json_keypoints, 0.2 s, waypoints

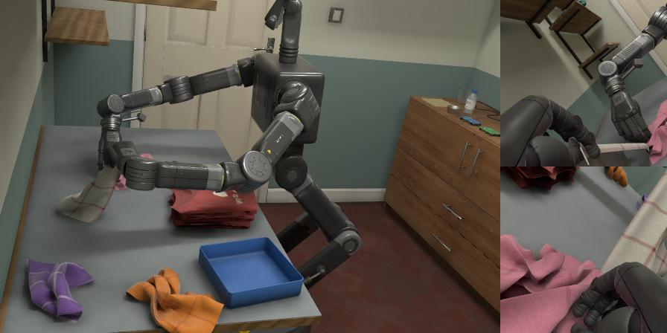R 562 59 13, 1 6 -100, -6 100 5, 5, tips 15 41 122, 21 62 124, 4 60 124, -12 57 121, -28 58 109. L 548 338 164, 15 -64 -76, -19 73 -65, 0, tips 10 -60 119, 25 -51 123, 4 -73 129, -12 -55 121, -28 -57 109. Base. Camera 600 1678 784, -27 -88 -40, -96 23 13
{"right": {"points": [561.4, 52.4, 133.1, 563.1, 46.5, 12.6, 561.6, 71.6, 13.9], "thumb": [15.4, 41.3, 121.7], "index": [21.3, 62.4, 124.4], "middle": [3.8, 60.4, 124.0], "ring": [-12.4, 56.6, 121.4], "little": [-28.0, 58.0, 109.0]}, "left": {"points": [530.5, 414.0, 254.5, 546.3, 344.9, 157.2, 550.2, 330.3, 170.3], "thumb": [9.6, -59.9, 118.6], "index": [24.8, -50.7, 123.1], "middle": [4.2, -73.3, 128.5], "ring": [-12.4, -54.9, 121.4], "little": [-28.0, -57.1, 109.3]}, "base": [0.0, 0.0, 0.000]}

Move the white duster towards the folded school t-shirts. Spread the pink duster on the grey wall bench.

{"right": {"points": [561.3, 47.0, 110.2, 562.4, 36.3, -9.9, 561.0, 60.4, -9.7], "thumb": [15.4, 40.3, 122.6], "index": [20.3, 58.2, 124.3], "middle": [3.9, 59.5, 124.5], "ring": [-12.4, 57.1, 121.3], "little": [-27.9, 57.9, 109.1]}, "left": {"points": [528.5, 429.7, 265.4, 547.0, 359.6, 169.2, 551.1, 345.1, 182.7], "thumb": [20.0, -82.5, 103.8], "index": [19.7, -36.8, 116.0], "middle": [4.8, -53.5, 120.6], "ring": [-12.3, -54.9, 122.1], "little": [-27.9, -57.4, 109.3]}, "base": [-0.1, -0.1, 0.000]}
